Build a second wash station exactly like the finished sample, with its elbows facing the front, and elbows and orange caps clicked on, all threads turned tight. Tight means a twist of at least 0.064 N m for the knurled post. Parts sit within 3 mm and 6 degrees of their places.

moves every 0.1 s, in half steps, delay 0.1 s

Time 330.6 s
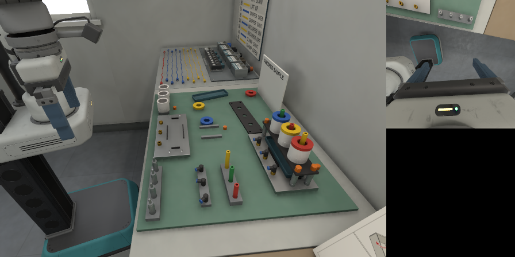C537 R437556334500600499533500406110e380462399

hold
B504500500
B514500500
B527500500
B536500500
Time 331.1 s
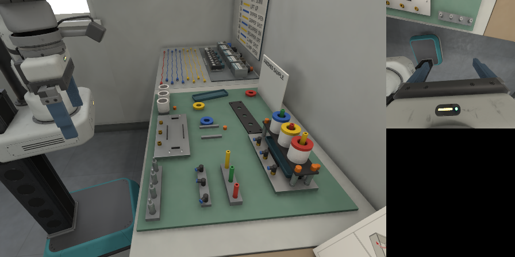C537 R440556335500600500533500406110e382462400

B539500500
B536500500
B527500500
B514500500
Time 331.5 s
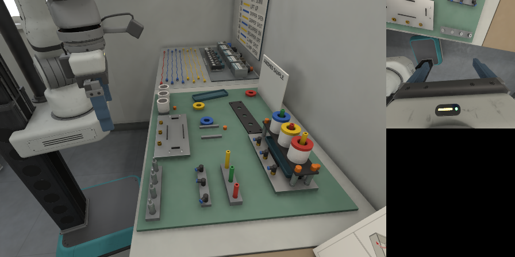C537 R454556340500600499533500406110e396462405

hold
hold
hold
hold
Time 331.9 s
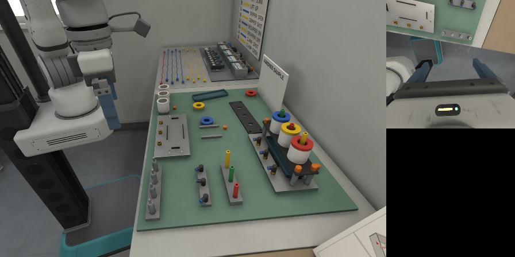C537 R456556341500600500533500406110e399462406

hold
hold
hold
R507516492500488500460
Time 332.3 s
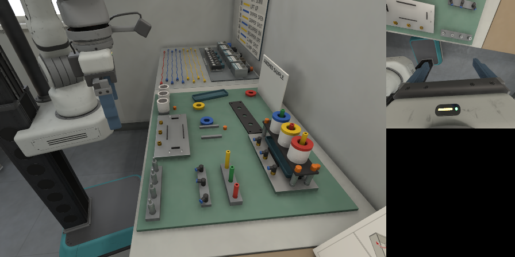C537 R456556341500600500533500406110e399462406

R512534483500474500460
R521560468501456502460
R526576459500444500460
R531586455500436500460
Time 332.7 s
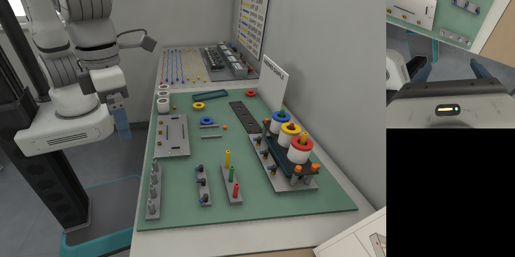C537 R459564336499600500553500415093e403464401

R533588454500434500460
R533588454500434500460
R531586453500434497460
R529584457500438497464
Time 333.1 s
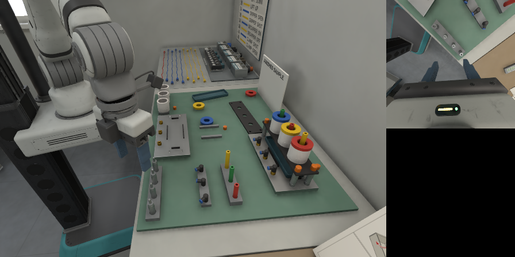C537 R466582327499600500585501448057e414471388

R528576461499442498500
R521558468499456498500
R512536480499470498500
R505516491
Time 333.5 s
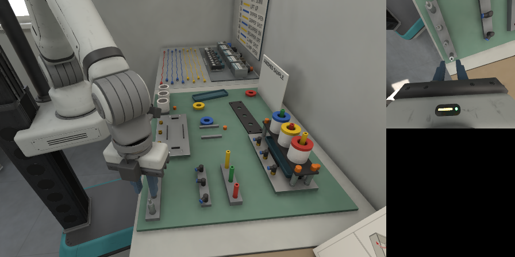C537 R471596320500600501598500482025e422480377

hold
R500500500500500500500
hold
hold
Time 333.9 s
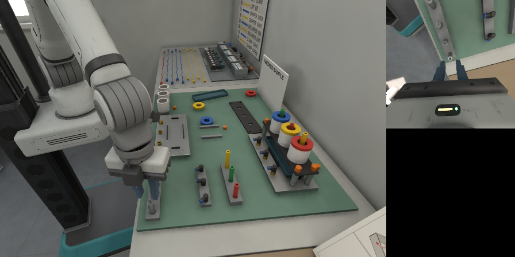C537 R471598319500600500599500486025e423481375

hold
R500516500
R500534500
R498552501
R498558501498500501500
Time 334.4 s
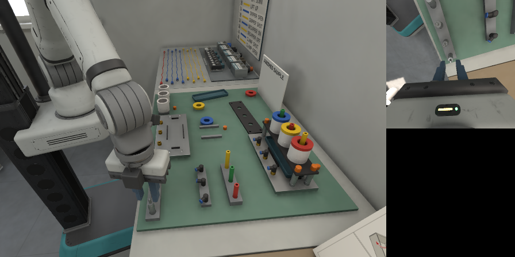C537 R471601319500600500599500486025e424483374

R498550501
R501536502
R500518500
hold
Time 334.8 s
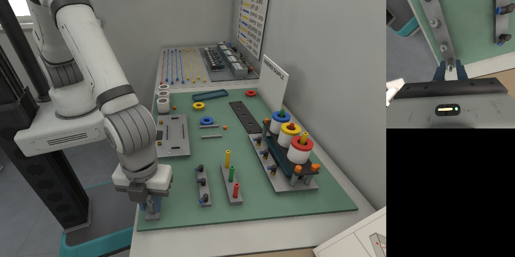C537 R471611319499600500599501486025e427487370

hold
R500498500500500500484
hold
hold
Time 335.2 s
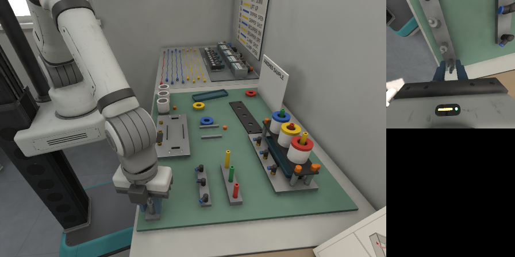C537 R471612319499600500599500486023e428487370

hold
R500500500
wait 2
R500478500
R501452504500496500500
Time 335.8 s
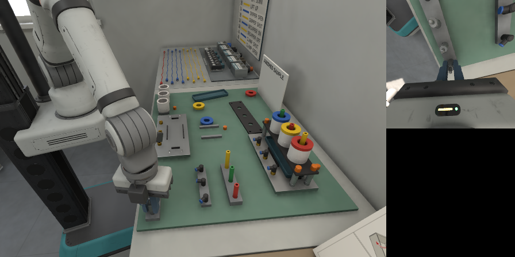C537 R471611319499600500599501486013e428487370

R506424523500480500500
R513418549500462500500
R522438574500450500500
R527470593502446499500
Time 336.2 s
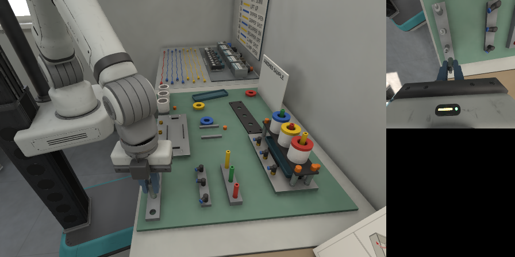C537 R472597326500600499600500503013e424480377

R532500602503444500500
R531518605501444502500
R531528608500444500500
R531528608502444499500
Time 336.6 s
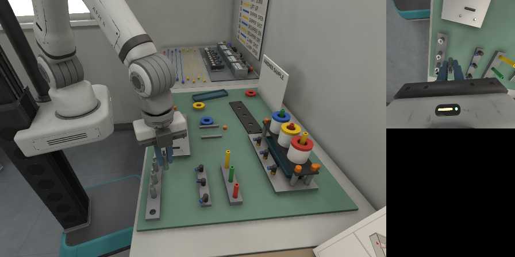C537 R479597346499600499591501541013e425475388

R531526605502444499500
R529524599502448499500
R524520576502460499500
R514512550500474500500
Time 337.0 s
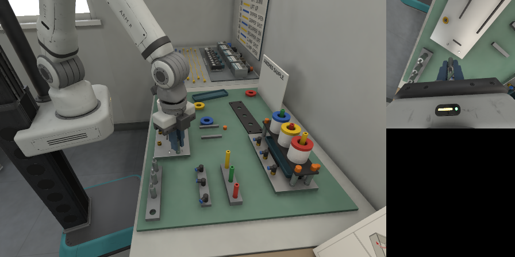C537 R485603367500600500569501572013e429475396

R506506523500486500500
hold
hold
hold
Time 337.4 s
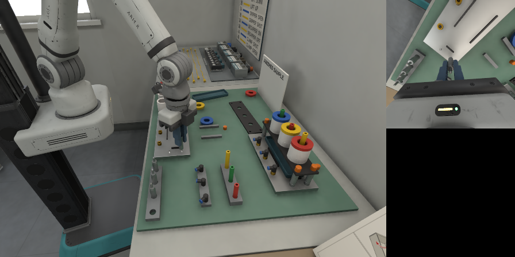C537 R486604372500600499562501578013e431475399

hold
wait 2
R501502502
R502506503
R502508503
